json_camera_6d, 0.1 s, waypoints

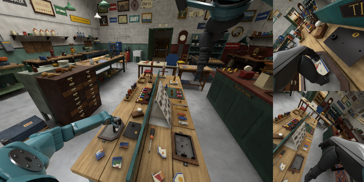R 209 -81 311, 0 88 47, 55 -39 74, 96, tips 15 -12 123, 21 106 124, 4 106 125. L -158 301 794, 0 88 47, -30 45 -84, 70, tips 15 -4 124, 21 -89 125, 4 -90 125. Base. Camera 663, 0 -88 -47
{"right": {"position": [0.209, -0.081, 0.311], "rotation": [-0.838, -0.256, 0.482, 0.546, -0.393, 0.740], "gripper": 0.096, "thumb": [0.015, -0.012, 0.123], "index": [0.021, 0.106, 0.124], "middle": [0.004, 0.106, 0.125]}, "left": {"position": [-0.158, 0.301, 0.794], "rotation": [0.954, 0.141, -0.265, -0.300, 0.446, -0.843], "gripper": 0.070, "thumb": [0.015, -0.004, 0.124], "index": [0.021, -0.089, 0.125], "middle": [0.004, -0.090, 0.125]}, "base": [0.000, 0.000, 0.000]}

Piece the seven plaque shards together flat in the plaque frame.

{"right": {"position": [0.209, -0.081, 0.311], "rotation": [-0.838, -0.257, 0.482, 0.546, -0.394, 0.739], "gripper": 0.096, "thumb": [0.015, -0.012, 0.123], "index": [0.021, 0.106, 0.124], "middle": [0.004, 0.106, 0.125]}, "left": {"position": [-0.158, 0.301, 0.794], "rotation": [0.950, 0.146, -0.275, -0.311, 0.445, -0.840], "gripper": 0.069, "thumb": [0.015, -0.007, 0.124], "index": [0.021, -0.087, 0.125], "middle": [0.004, -0.087, 0.125]}, "base": [-0.001, 0.000, 0.000]}
